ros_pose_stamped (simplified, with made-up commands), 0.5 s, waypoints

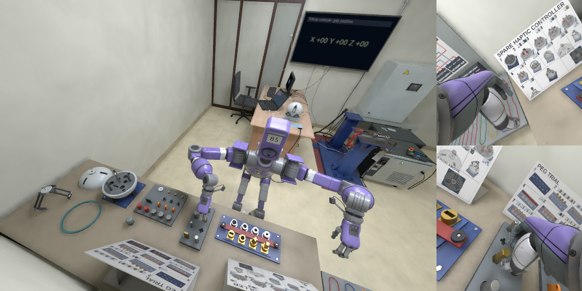R 533 -271 94, 0 0 -100, 100 -1 0, 32, tips 15 24 124, 24 72 125, 6 70 125, -10 40 66. L 530 354 243, 0 0 -100, -100 0 0, 50, tips 15 -14 124, 24 -80 125, 6 -79 125, -10 -40 66. Base. Camera 961 -102 1000, -75 -21 -63, -31 95 6
right_pose: {position: {x: 0.5327, y: -0.2705, z: 0.0939}, orientation: {x: 0.711, y: 0.703, z: 0.000, w: 0.001}}
right_gripper: {position: 0.0324}
right_thumb: {thumb_x: 0.0151, thumb_y: 0.0236, thumb_z: 0.1238}
right_index: {index_x: 0.0238, index_y: 0.0716, index_z: 0.1250}
right_middle: {middle_x: 0.0065, middle_y: 0.0704, middle_z: 0.1248}
right_ring: {ring_x: -0.0098, ring_y: 0.0404, ring_z: 0.0659}
left_pose: {position: {x: 0.5300, y: 0.3541, z: 0.2431}, orientation: {x: -0.708, y: 0.706, z: -0.002, w: 0.000}}
left_gripper: {position: 0.0501}
left_thumb: {thumb_x: 0.0146, thumb_y: -0.0143, thumb_z: 0.1240}
left_index: {index_x: 0.0241, index_y: -0.0797, index_z: 0.1252}
left_middle: {middle_x: 0.0060, middle_y: -0.0792, middle_z: 0.1250}
left_ring: {ring_x: -0.0102, ring_y: -0.0400, ring_z: 0.0660}
base: {forward: 0.0000, left: 0.0000, turn_left: 0.000}

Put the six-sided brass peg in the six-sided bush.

right_pose: {position: {x: 0.5325, y: -0.2703, z: 0.0750}, orientation: {x: 0.711, y: 0.703, z: 0.000, w: 0.001}}
right_gripper: {position: 0.0225}
right_thumb: {thumb_x: 0.0150, thumb_y: 0.0288, thumb_z: 0.1248}
right_index: {index_x: 0.0235, index_y: 0.0660, index_z: 0.1257}
right_middle: {middle_x: 0.0065, middle_y: 0.0638, middle_z: 0.1257}
right_ring: {ring_x: -0.0098, ring_y: 0.0399, ring_z: 0.0663}
left_gripper: {position: 0.0503}
left_thumb: {thumb_x: 0.0147, thumb_y: -0.0142, thumb_z: 0.1240}
left_middle: {middle_x: 0.0060, middle_y: -0.0799, middle_z: 0.1250}
left_ring: {ring_x: -0.0102, ring_y: -0.0397, ring_z: 0.0657}
base: {forward: 0.0002, left: 0.0002, turn_left: 0.000}
